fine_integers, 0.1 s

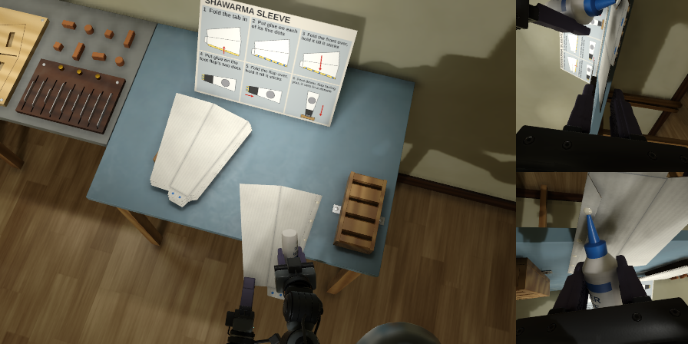R 456 7 830, 71 5 -70, -6 100 0, 39. L 392 114 781, 99 -16 0, 0 0 -100, 26. Base. Camera 213 92 2091, 35 -1 -94, -3 -100 0
45578,744,83021,-756,23430,322,3902,39204,11437,78102,-11297,13274,-13245,2561,0,0,0

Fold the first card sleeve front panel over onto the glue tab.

45979,833,83620,-755,23422,326,105,39192,11437,78099,-11298,13275,-13245,2562,9,-7,1
